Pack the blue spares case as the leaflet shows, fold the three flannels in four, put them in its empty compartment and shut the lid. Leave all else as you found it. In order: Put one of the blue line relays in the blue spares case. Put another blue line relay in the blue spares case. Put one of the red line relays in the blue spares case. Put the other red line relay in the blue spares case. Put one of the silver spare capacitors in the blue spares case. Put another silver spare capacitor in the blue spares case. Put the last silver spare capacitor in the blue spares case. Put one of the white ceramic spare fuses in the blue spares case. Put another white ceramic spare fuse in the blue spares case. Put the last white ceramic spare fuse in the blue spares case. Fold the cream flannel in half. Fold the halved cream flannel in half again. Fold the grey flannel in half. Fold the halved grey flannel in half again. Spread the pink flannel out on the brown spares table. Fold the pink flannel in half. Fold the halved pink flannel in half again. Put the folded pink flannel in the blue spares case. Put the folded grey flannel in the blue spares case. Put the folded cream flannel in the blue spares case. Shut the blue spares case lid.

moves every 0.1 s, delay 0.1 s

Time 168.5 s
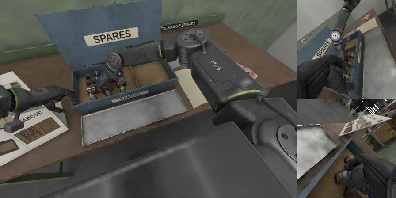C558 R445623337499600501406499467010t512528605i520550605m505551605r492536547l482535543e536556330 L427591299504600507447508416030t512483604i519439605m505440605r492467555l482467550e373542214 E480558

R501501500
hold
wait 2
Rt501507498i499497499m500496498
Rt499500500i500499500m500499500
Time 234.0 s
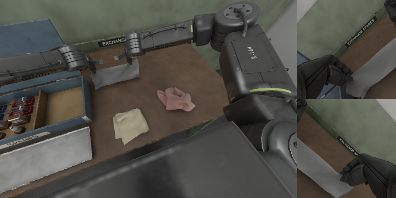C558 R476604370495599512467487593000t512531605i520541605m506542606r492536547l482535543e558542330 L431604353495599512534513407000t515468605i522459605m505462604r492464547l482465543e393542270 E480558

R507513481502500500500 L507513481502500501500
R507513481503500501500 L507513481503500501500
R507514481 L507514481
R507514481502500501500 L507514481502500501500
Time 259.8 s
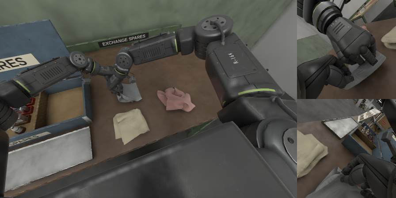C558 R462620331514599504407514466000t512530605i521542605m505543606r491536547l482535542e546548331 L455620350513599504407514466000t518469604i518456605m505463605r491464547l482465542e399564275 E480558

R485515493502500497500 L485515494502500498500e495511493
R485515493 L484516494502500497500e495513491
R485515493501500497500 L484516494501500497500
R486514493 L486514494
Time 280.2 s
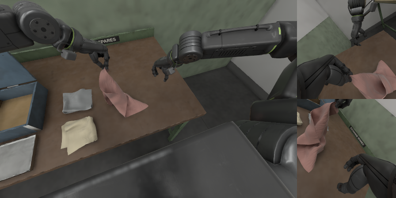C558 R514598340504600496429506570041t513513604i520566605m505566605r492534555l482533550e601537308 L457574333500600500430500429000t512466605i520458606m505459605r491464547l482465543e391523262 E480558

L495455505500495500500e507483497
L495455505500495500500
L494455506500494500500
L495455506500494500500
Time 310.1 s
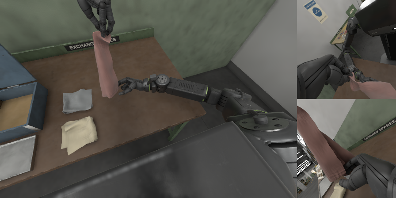C558 R466602323425505434434500575020t512523604i520555606m505556605r492534556l482533550e583597305 L469542330500600500402500521000t508464604i520461605m506457606r491464547l482465543e415505271 E480558

R499494498
hold
R499495499
R500496499
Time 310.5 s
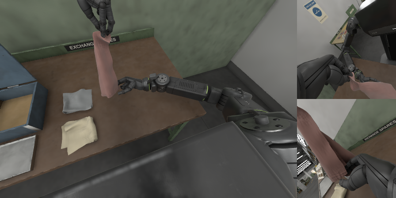C558 R466601323425505434434500575020t512523604i520555606m505556605r492534556l482533550e583596305 L469542330500600500402500521000t508464604i520461605m506457606r491464547l482465543e415505271 E480558

R500496499
hold
hold
hold
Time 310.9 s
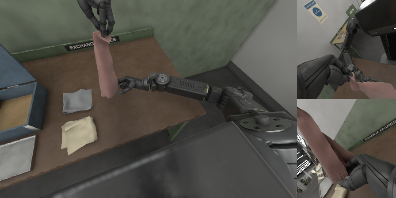C558 R466600323425505434434500575020t512523604i520555606m505556605r492534556l482533550e583595306 L469542330500600500402500521000t508464604i520461605m506457606r491464547l482465543e415505271 E480558

hold
hold
Rt500502500i500497500m500498500
Rt500505500i500494500m500495500
hold
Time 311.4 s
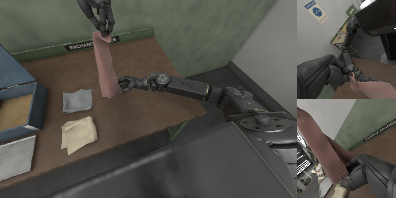C558 R466600323425505434434500575016t512525604i520553606m505554605r492534556l482533550e583595306 L469542330500600500402500521000t508464604i520461605m506457606r491464547l482465543e415505271 E480558

Rt500504500i500494500m500495500
Rt500504500i500494500m500495500
Rt500504500i500494500m500495500
Rt500504500i500493499m500495499
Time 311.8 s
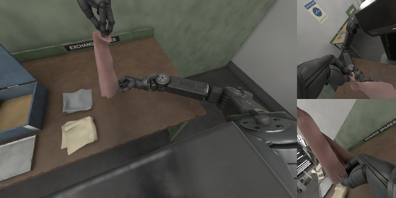C558 R466600323425505434434500575006t513529604i520547606m505548606r492534556l482533550e583595306 L469542330500600500402500521000t508464604i520461605m506457606r491464547l482465543e415505271 E480558

Rt500504500i500493499m500495500
Rt500504500i500494499m500495500
Rt500505500m500495500
Rt500506500m500494500
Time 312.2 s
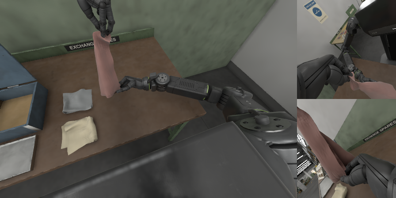C558 R466600323425505434434500575000t512531605i521541605m505543606r492534556l482533550e583595306 L469542330500600500402500521000t508464604i520461605m506457606r491464547l482465543e415505271 E480558

Rt500508499
Rt501510497i498497499m500495497r500500499l500500499
Rt503524489i496490495m499488492r500500498l500500498
Rt505536480i493484491m497482487r500500497l501500498
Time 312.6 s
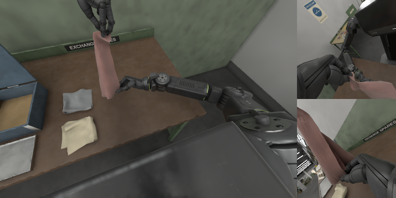C558 R466600323425505434434500575000t512533606i521541605m506542607r492534555l482533550e583595306 L469542330500600500402500521000t508464604i520461605m506457606r491464547l482465543e415505271 E480558

Rt506538477i492483491m497481487l501500498
Ri492485492r500500498l501501498
Rr500500498
Rm497481487r500500498l500500498
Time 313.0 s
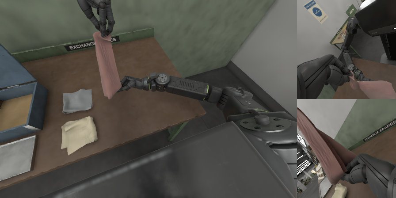C558 R466600323425505434434500575000t512535605i520538604m506541606r492534553l483533547e583595306 L469543330500600500402500521000t508464604i520461605m506457606r491464547l482465543e415505271 E480558

Ri493485491r500500498l500500498
Rr500500498
Rr500500498l500500498
Rr500500498
Rr500501498l500501498
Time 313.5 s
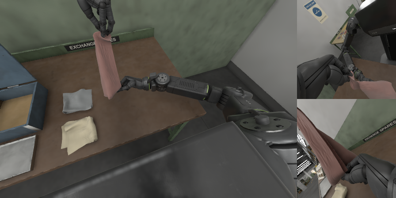C558 R466600323425505434434500575000t512536605i520538604m505541606r492534550l482533545e583595306 L469543330500600500402500521000t508464604i520461605m506457606r491464547l482465543e415505271 E480558

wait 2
Rr500501499l500501499
R500499499501500499500 L499499498500499500500
R503498500502500498500 L497498497500496500500
R505497500503500496500r499501499 L494498496500493500500
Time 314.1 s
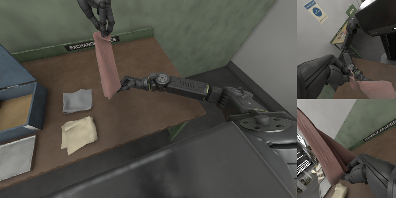C558 R466600323425506434434500575000t512536605i520538604m505541606r492535547l482535543e583595306 L469542330500600500402500520000t508464604i520461605m506457606r491464547l482465543e414505271 E480558

R507497501504500494500 L493497495500491500500e489501493
R508496501504501493500 L492497495501490500500e486503492
R509495502505501492500 L491497495501489500500e484505492
R510494502506501492500 L490497495500488500500e483507492
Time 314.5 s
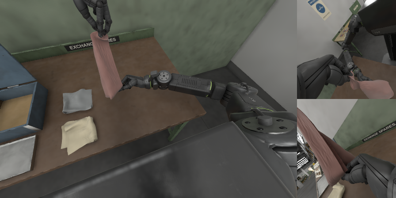C558 R469599324425513435434501576000t512536605i520538604m505541606r491536547l482535542e587588309 L467542329500600500401500510000t509464604i520461605m506457606r491464547l482465543e410505268 E480558

R510493502506501492500 L490498495500487500500e482508492
R511493503506501491500 L490498495500486500500e483506491
R512492503507501491500 L489498494500486500500
R512492503507501490500 L489498494500485500500
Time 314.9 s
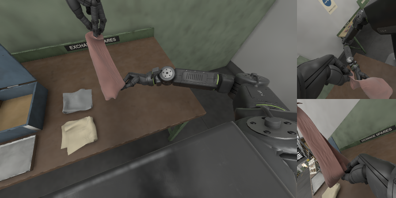C558 R472598325426525437436502576000t512536605i520538604m505541606r491536547l482535542e590578312 L463541328500600501400500495000t509463604i520461605m506457606r491464547l482465543e404507264 E480558

R512490503508501490500 L488499494500485500500e485502486
R512490503508501490500e507459508 L488500494500484500500e485503486
R512489503508501489500e507459507 L488500494500483500500e485504486
R512489503508501489500e506460505 L488500493500483500500e485504485
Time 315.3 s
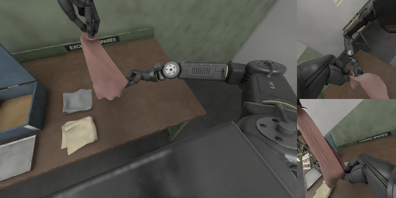C558 R476596326428536440437502577000t512536605i520538604m505541606r491536547l482535542e593569314 L460541326500600500402500480000t509463604i520461605m505457606r491464547l482465543e400507260 E480558

R513488503508502488500e506464502 L488500493500482500500e486503485
R513487503508502488500e505468500 L488501493500482500500
R513487503508502488500e506473498 L488502493500482500500
R512486503508501488500e505477498 L488502493500482500500m498518488
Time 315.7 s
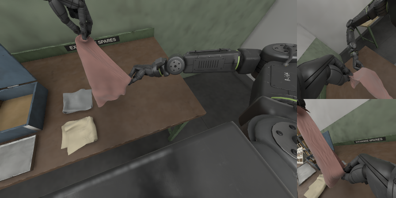C558 R481592328434552446439504579000t512536604i520538604m505541606r491536547l482535542e596554314 L456542324500600500409500458000t510463604i520461605m505457606r491464547l482465543e395508253 E480558

R512486504509501488500 L488503493500481500500
R512485503509502488500 L489503494500481500500
R511484503509502488500 L489504494500481500500
R511483503509502487500 L490504494500481500500
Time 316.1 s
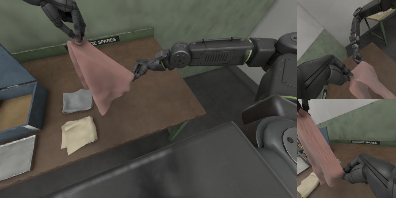C558 R484588330440564452441504580000t512536604i520538604m505541607r491536547l482535542e597549313 L452543323500600500418500442000t510463604i520461605m505458606r491464547l482465543e393506248 E480558

R510483503509501487500 L490505493500481500500
R510482503509501487500 L490506493500481501500e502488482
R509482502509501488500 L491507494500481501500e502489483
R509482502509502488500 L491507494500481500500e501492486
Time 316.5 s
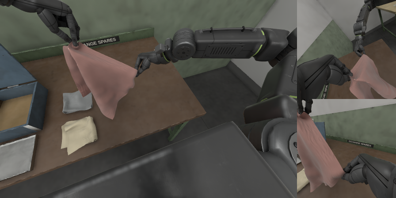C558 R489583331450578461443504582000t512536604i520538604m505541607r491536547l482535542e598543312 L449545321500600500435500424000t510463604i520460605m505458606r491464547l482465543e393503241 E480558

R508482502509502488500 L492507495500481500500e499496489
R507481502509502488500 L493508495500481500500e499497491
R506481502508501488500 L494508495501481500500e499498493
R505481501508501488500 L494508495500481500500e499499495
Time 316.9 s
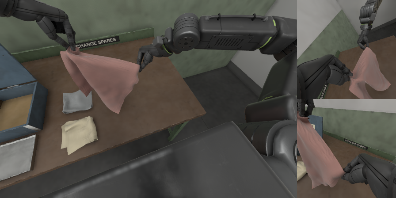C558 R491578333459586470445503584000t512536604i520538604m505541607r491536547l482535542e597540312 L446547320500600500450500413000t510463604i520460605m505458606r491464547l482465543e392502238 E480558

R505482501508501488500 L495508495500482500500e498501497
R504482501508501489500 L495508495500482501500e498503500
R504482501508502489500 L496508496500483501500e497504502
R503482501508502489500 L497508496500483500500e499502502
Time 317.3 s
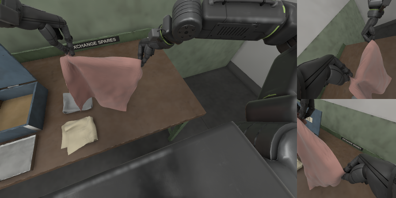C558 R494572334472594479447503585000t512536604i520538604m505541607r491536547l482535542e594533314 L444550319500600500472500404000t510463604i520460605m505458606r491464547l482465543e391502237 E480558

R503483500508501489500 L498508497501484500500
R502484500507501490500 L498508496500485500500
R502484499507501491500 L499508496500485500500e502499504
R502484500506501491500 L499507497500486500500e500502506
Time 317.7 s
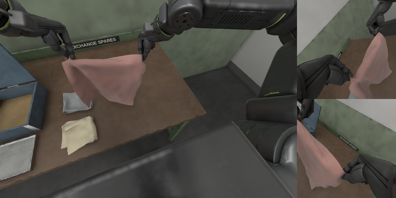C558 R495566335483598488448502586000t512536604i520538604m505541607r491536547l482535542e590528314 L443553318500600500489500401000t510463604i520460605m505458606r491464547l482465543e392501237 E480558

R501485500506501491500e488480500 L500507497500486500500
R500486500506501492500e487479499 L499507498500487500500
R500487499506501492500e489478497 L500506497500488500500
R500488498505501493500e489479497 L500506498501489500500
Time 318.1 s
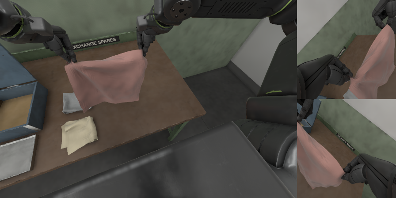C558 R496562335491599494450501586000t512537604i520538604m505541607r491536547l482535542e588523314 L443556317500600500503500400000t510463604i520460605m505458606r491464547l482465543e393501238 E480558

R500489499505501493500e490480496 L501505498501490500500t507468480
R500491499504501495500e491484497 L501504498500492500500
hold
R500497499
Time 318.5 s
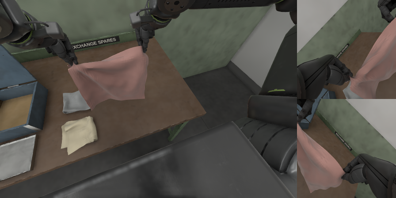C558 R496559335499600499450500587000t512537604i520538604m505541607r491536547l482535542e584517313 L443558317500600500515500401000t510463604i520460605m505458606r491464547l482465543e395499239 E480558

L500500499
hold
hold
hold
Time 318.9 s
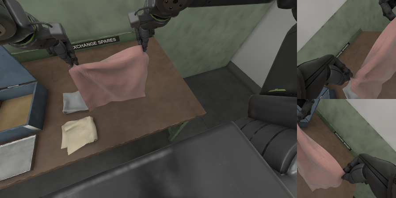C558 R496558335500600500451500587000t512537604i520538604m505541607r491536547l482535542e584516313 L443558317500600500516500401000t510463604i520460605m505458606r491464547l482465543e395499240 E480558

hold
hold
hold
hold
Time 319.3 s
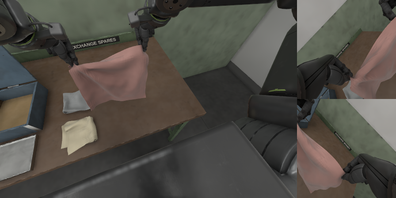C558 R496558335500600500451500587000t512537604i520538604m505541607r491536547l482535542e584516313 L443558317500600500516500401000t510463604i520460605m505458606r491464547l482465543e395499240 E480558

hold
hold
R502500498 L501500498500499500500
R503502497500501499500e501496497 L502502497500498500500
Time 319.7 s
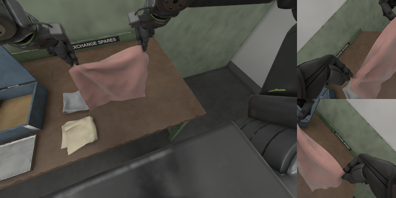C558 R496558335500600500451500587000t512537604i520538604m505541607r491536547l482535542e584516313 L443558317500600500516500401000t510463604i520460605m505458606r491464547l482465543e395499240 E480558

R506504496499502499500e502494495 L503504495
R507505495499503499500e503493494 L504505494499497500500
R509506495498503499500e505495494 L505506493499496500500
R510507494499504499500e505495494 L506507493498496500500
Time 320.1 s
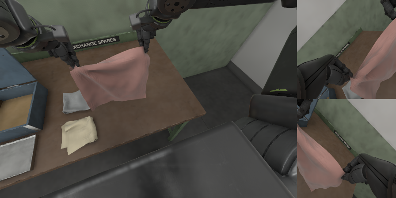C558 R498560335501600499453501588000t512537604i520538604m505541607r491536547l482535542e585514311 L444559316500600499519499402000t510463604i520460605m505458606r491464547l482465543e396498240 E480558

R511508494498504499500e504496494 L507508492498496500500
R511508494499504499500e505496494 L506508492498496499500
R511508493498504499500e506498495 L506508492498495499500
R510507494499504499500 L506508492
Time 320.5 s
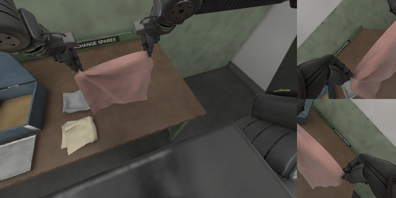C558 R501562333501600498456503590000t512537604i520538604m505541607r491536547l482535542e586513309 L446562314500600498523498403000t510463604i520460605m505458606r491464547l482465543e397498241 E480558

R509507494499504499500 L506508493499496500500
R508506495499504500500e504498496 L505507494499497500500
R507505496e503496494 L503505495499497500500
R505503496499502500500e502494494 L502503495499498500500
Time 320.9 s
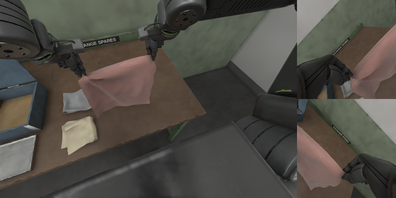C558 R504565332502600496460504592000t512537604i520539604m505541607r491536547l482535542e588513308 L448565312501600496527496404000t510463604i520460605m505458606r491464547l482465543e399497243 E480558

R503502497e500496496
R501500498
L500500499
hold
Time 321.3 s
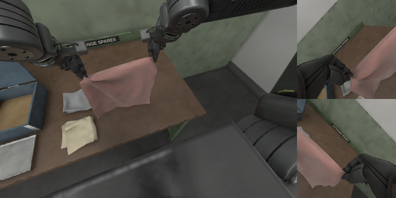C558 R505566331502600495462505592000t512537604i520539604m505542607r491536547l482535542e589512307 L448565311501600495528495404000t510463604i520460605m505458606r491464547l482465543e399496243 E480558

hold
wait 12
R500501501 L499501501
R499503504 L498504504
R497507508499501499500 L497507508499499500500
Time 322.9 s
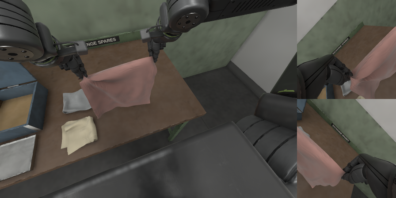C558 R505566331502600495462505592000t512537604i520539604m505542607r491536547l482535542e589512306 L448565311501600495528495404000t510463604i520460605m505458606r491464547l482465543e399496243 E480558

R496509511 L496509511
R494511514498501499500 L494511514498499499500
R494512516 L493512516
R494513517 L493513516499499499500
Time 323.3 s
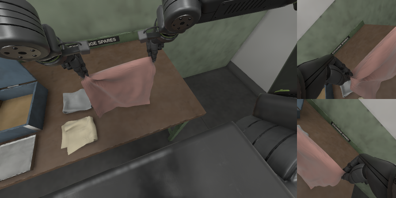C558 R503569335503600494463507592000t512537604i520539604m505542607r491536547l482535542e586513309 L447569315501600493529493405000t510463604i520460605m505458606r491464547l482465543e399499248 E480558

R494514517499501500500 L494514517499499500500
R494514517 L494514517499499500500
R494514517499501500500 L494514517499499500500
R494513517 L493513517
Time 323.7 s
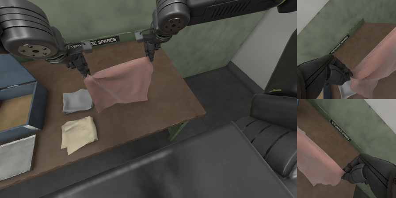C558 R502573340503600492463508593000t512537604i520539604m505542607r491536547l482535542e584514312 L445573320502600492530492405000t510462603i520460605m505458606r491464547l482465543e400501251 E480558

R494514517499501499500 L493514517499499500500
R493513517e487503509 L493514517e496517516
R493514517e487503509 L493514517499499499500
R494513517e488504508 L493514517
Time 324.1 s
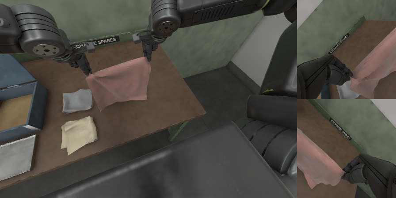C558 R499578347504600491464510593000t512537604i520539604m505542607r491536547l482535542e579516316 L443578327502600490530490405000t510462603i520460605m505458606r491464547l482465543e399506258 E480558

R494514517499501500500e488506509 L493514516
R494513517e488506509 L494514516500499500500
R494514517 L494513516
R494514517 L493514517500499500500
